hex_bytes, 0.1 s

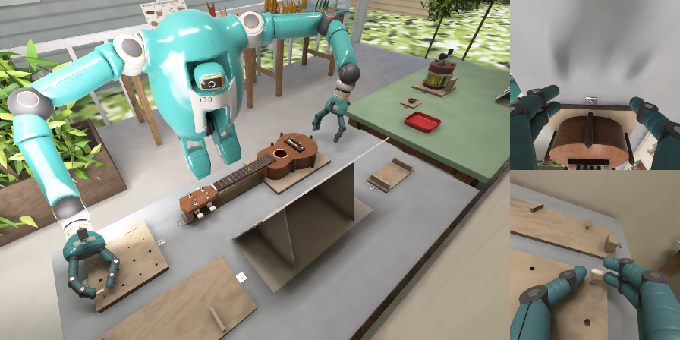R -394 603 245, 56 33 -76, -69 -33 -65, 21, tips 0 -20 145, 12 18 146, -12 18 147. L 275 589 851, -24 96 -16, 58 1 -81, 89, tips 0 54 145, 12 -53 147, -12 -53 147. Base. Camera 646, -2 68 73, 100 3 0

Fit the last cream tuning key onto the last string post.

800800800800800800D788008008008008008008008008008008008008008008004AA800800800800800800800800800800800800
